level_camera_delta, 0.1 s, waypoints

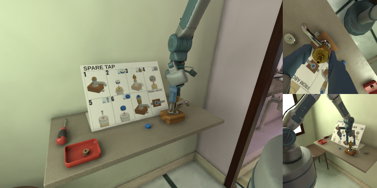R 155 260 624, -1 100 0, -46 0 -89, 52. Base. Camera 381, 1 36 93, 100 -2 0

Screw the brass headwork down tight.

R512500498500442500500 B500501500
